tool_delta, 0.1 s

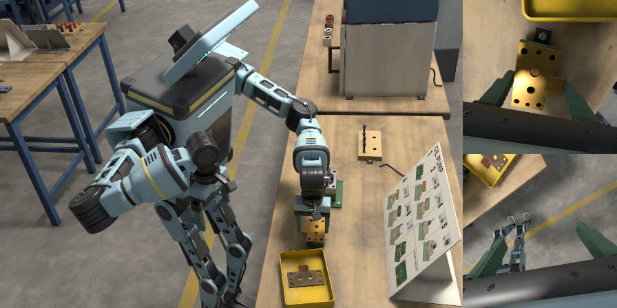R -148 875 944, 0 100 0, -52 0 -85, 110. L 137 1153 1125, 0 100 -1, -98 0 21, 78. Base. Camera 1196, -7 59 81, 99 11 0

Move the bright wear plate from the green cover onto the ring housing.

R500500500 L495499482500500500490
